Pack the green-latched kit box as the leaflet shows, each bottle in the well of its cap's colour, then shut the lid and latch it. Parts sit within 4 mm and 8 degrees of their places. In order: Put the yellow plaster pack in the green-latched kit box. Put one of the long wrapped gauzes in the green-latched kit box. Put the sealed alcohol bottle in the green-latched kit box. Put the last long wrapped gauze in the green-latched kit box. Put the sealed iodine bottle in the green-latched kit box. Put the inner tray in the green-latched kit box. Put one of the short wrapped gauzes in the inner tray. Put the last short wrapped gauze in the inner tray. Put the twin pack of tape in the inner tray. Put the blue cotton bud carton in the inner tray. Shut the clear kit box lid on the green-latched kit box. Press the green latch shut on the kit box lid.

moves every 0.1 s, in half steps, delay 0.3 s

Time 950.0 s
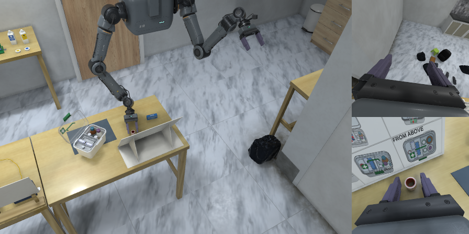C548 R438907581517564425403500478052e384799632 L623740609542550424412500452094e553786663

R500500500500500500473
hold
hold
hold
hold
hold
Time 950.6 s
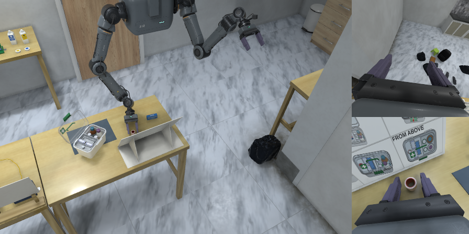C548 R438907581517564425403500478050e384799632 L623740609542550424412500452094e553786663

hold
hold
R496486498500502500500
R488468493500504500500
R469454478500508500500e459470474
R452444468500514500500
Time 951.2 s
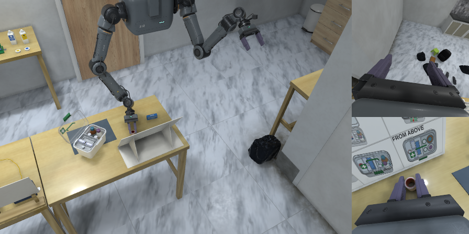C548 R438906581517564425402500478028e383798631 L623739609542550424412500452094e553786663

R434438457500520500500
R420440452500524500500
R413444446500528500500
R409450445500528500500
R407458445500526500500
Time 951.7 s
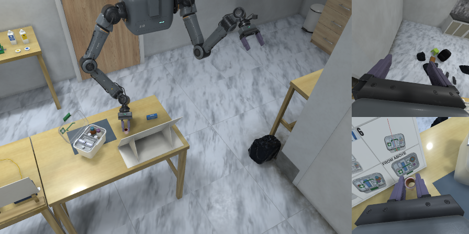C548 R422891572505564424400500494028e368788625 L623740609542550424412500452094e553786663

R403466443500522500500
R403472441500514500500
R403476441500506500500
R403482443
R405486443
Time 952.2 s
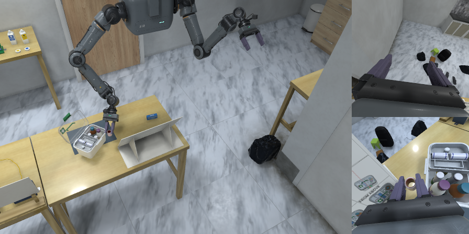C548 R396879556488564424401500515028e355775623 L623739609542550424412500452094e553786663

R405492443
R409496445
R422502456
R442508465
R469522482
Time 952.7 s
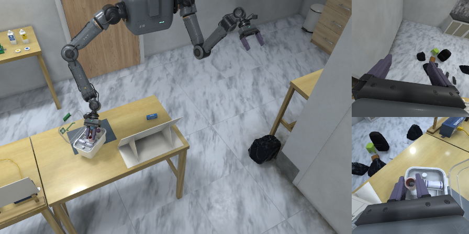C548 R369876540488564424401500516028e349766622 L623740609542550424412500452094e553786663

R490528496
R500520502
hold
R500500500
hold
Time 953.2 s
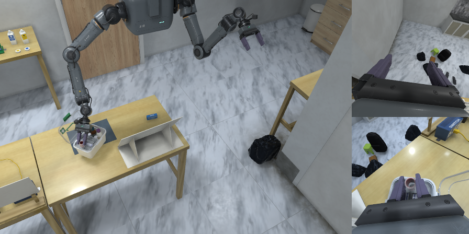C548 R361881535488564425401500516028e352770622 L623739609542550424412500452094e553786663

hold
hold
R500502500
R500506500
R500508498
R500508498498500500500
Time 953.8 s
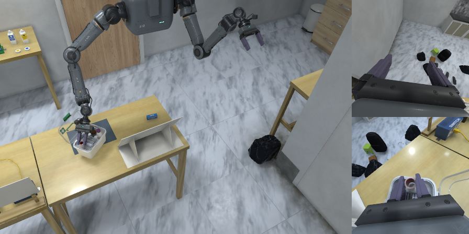C548 R361881535488564425401500516028e352770622 L623740609542550424412500452094e553786663

R500508500
R500510502e508504494
R500510500
R500508498
R500510500
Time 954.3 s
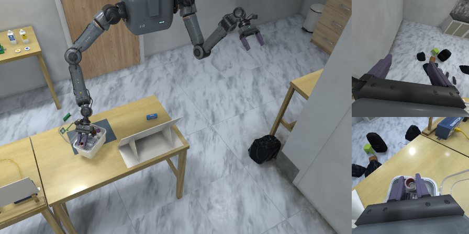C548 R361884535488564424401500516028e354772621 L623740609542550424412500452094e553786663

R498510500
R500506500
hold
hold
R500500500500500500510
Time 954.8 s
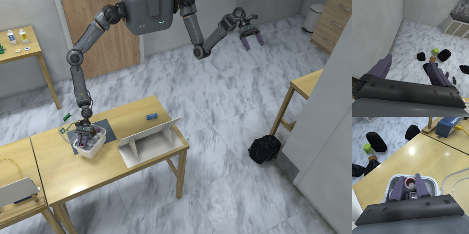C548 R361886535488564424401500516028e356774621 L623740609542550424412500452094e553786663

R500500500500500500509
hold
hold
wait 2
R500498500
R500484500
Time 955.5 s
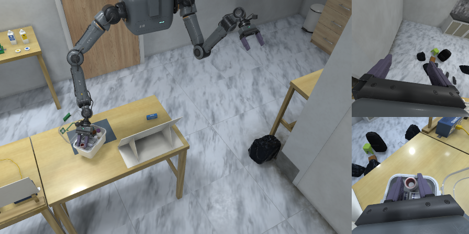C548 R361886535488564424401500516037e356774621 L623740609542550424412500452094e553786663

R504470504
R519464521502498500500
R540466542502496500540
R561474563502492500540
R576484576504490500540
R582492580504490500540
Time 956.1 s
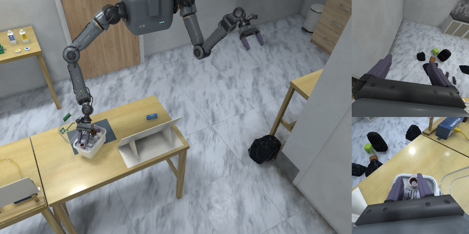C548 R366879540489564424401500514037e349767622 L623740609542550424412500452094e553786663

R582494580504490500540
R584500582504488500540
R586502578504488498535
R588506579504488498500
R588508577504488500500
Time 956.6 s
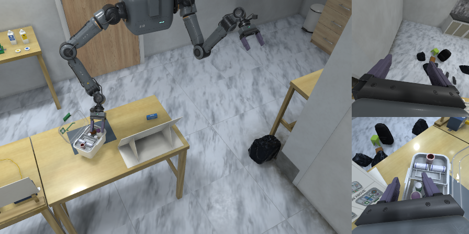C548 R388876562496567426400499504073e347765625 L623740609542550424412500452094e553786663

R588512577506486500500
R588514575504486500500e532542506
R588516573504486500500
R590516573506488500500
R588518573506488500500
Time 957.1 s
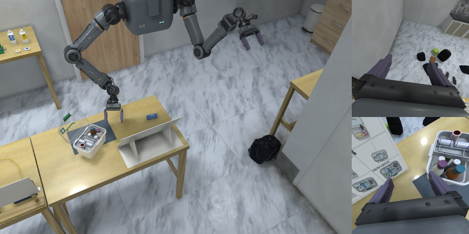C548 R412878583505571430400499492094e353775627 L623740609542550424412500452094e553786663

R588522573504486500500
R589522569504488498500
R591522569504488498500
R589524569504488500500
R591528569504490500500e571548524
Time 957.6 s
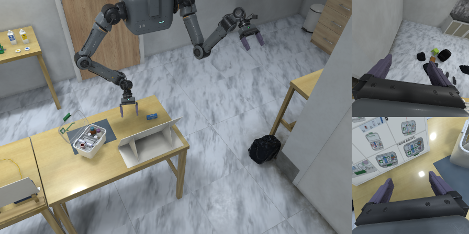C548 R437883603514574435402500480094e366790632 L623740609542550424412500452094e553786663

R591530569504492500500
R585530560504492500500
R566540543504494500500
R545548520502496500500
R524544501
